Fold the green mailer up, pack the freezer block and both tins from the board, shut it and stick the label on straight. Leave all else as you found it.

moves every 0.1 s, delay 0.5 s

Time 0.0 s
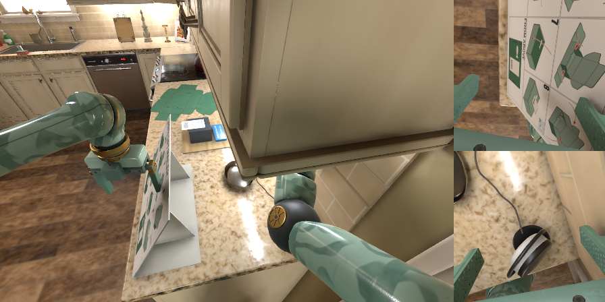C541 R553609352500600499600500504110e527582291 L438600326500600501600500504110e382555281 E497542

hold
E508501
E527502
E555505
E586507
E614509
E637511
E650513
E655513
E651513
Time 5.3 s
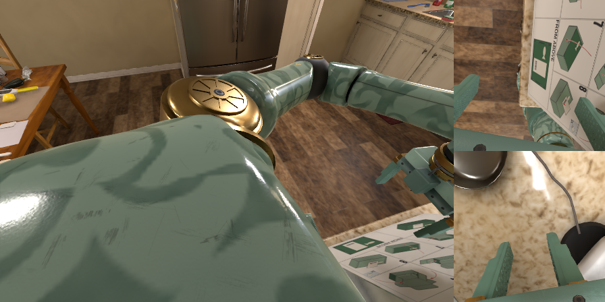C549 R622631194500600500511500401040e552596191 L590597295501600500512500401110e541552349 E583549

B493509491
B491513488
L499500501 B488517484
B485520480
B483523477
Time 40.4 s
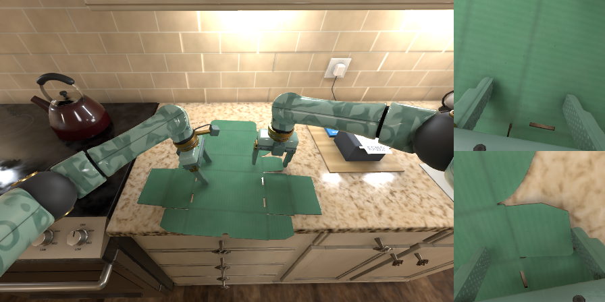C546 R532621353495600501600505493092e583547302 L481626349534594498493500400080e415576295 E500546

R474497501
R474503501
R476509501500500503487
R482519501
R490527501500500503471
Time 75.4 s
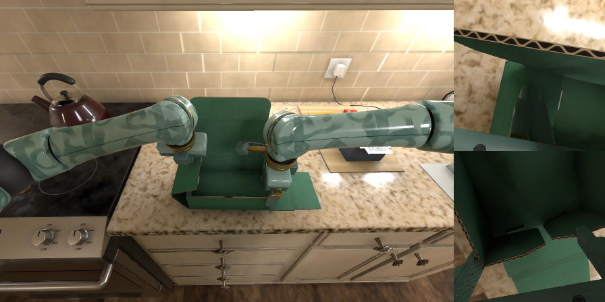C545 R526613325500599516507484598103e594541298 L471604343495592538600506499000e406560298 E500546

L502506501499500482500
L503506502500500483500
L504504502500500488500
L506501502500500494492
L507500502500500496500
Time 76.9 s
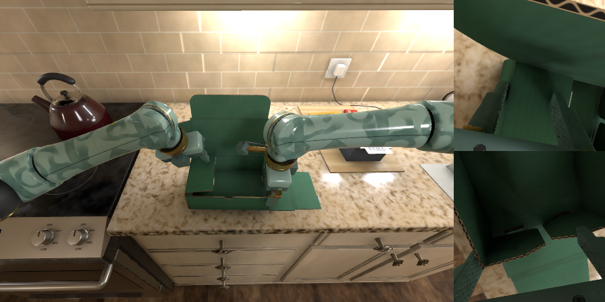C545 R527613326501599516507484598103e594541298 L476606343525589538596473499049e398569291 E500546

L500520501499501513500
L499524501499501510500
L499517502500500508494
L497514502500500506500
L496514501500500504493
L495514502500500504500
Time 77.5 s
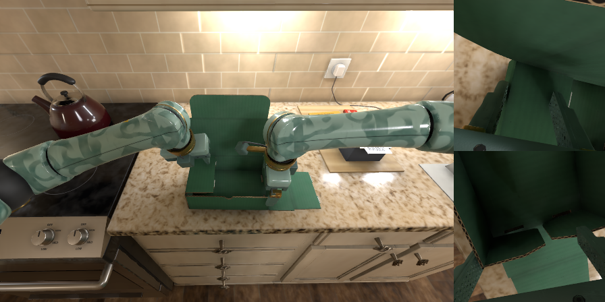C545 R526613326500599516506484598103e594541298 L476610343507592538600493498048e405567296 E500546

L496514502500500505489
L495509502
L495507501501500502490
L493506501502500501490
L493505501502500501490
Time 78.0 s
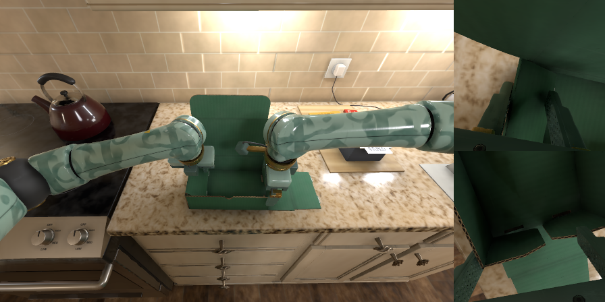C545 R526613326501599516506484598103e594541298 L474617343498592538600503498036e409569297 E500546

L494503501501500499490
L495502501500500496490
L496502501499499494491
L496501501499499495492
L497501501501500500492
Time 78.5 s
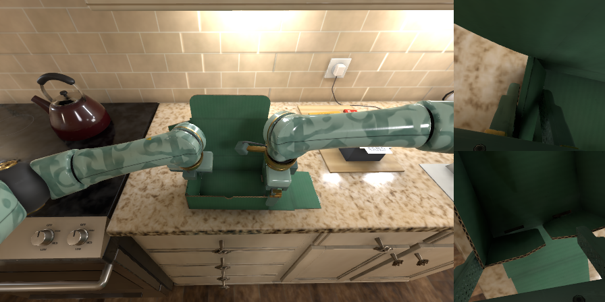C545 R526613326500599516506484598103e594541298 L472619343496591541600505498021e407570295 E500546

L497501502502500505500
L497501502501500505500
hold
hold
L498501502500500501495
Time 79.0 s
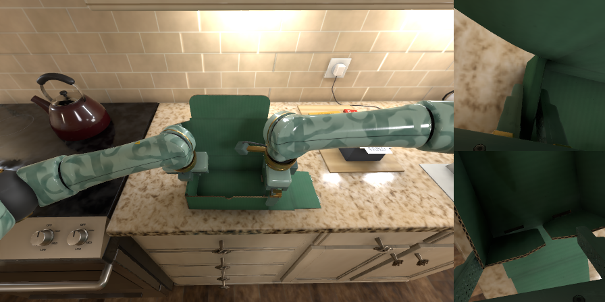C546 R526613326500599516506484598103e594541298 L472620343505591541600495498014e403572292 E500546

R501510499495500500500
hold
hold
L499500502
hold
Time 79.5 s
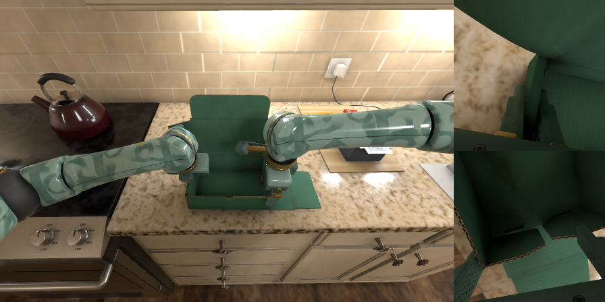C545 R526613326501599516506484598103e594541298 L471620343501590543600500498011e404571293 E500546

L499500502500500500497
hold
R501507499 L500504502502500500500
R501505499 L501507502505500500500
R501502499 L502511502505500500500
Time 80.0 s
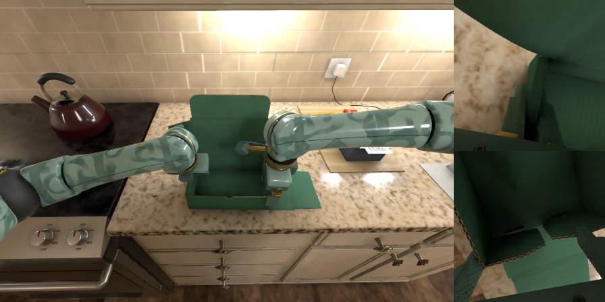C545 R526613326500599516506484598103e594541298 L471620343501590543600500498010e404571293 E500546

R500500499 L502514502503500500500
L502515501501500500500
R500501500 L502516500500500500500
L502515500500500499500
L502517500500500499500
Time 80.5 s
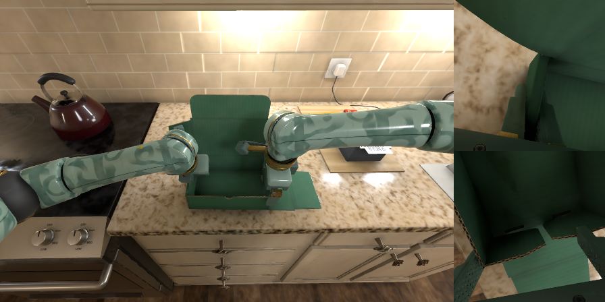C545 R527613326501599515506485599103e594541298 L471620344501588547600500498009e404573292 E500546

hold
L502516500
hold
hold
hold
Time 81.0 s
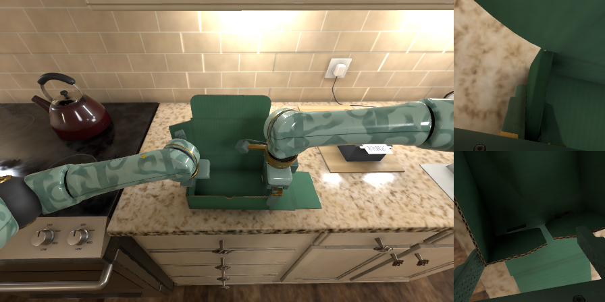C545 R527612325501599513506487599103e594541298 L471623344500586550600501499009e404575292 E500546

L502517500
L502519500
hold
hold
hold
R501496501507499500503 L502514501501500499495
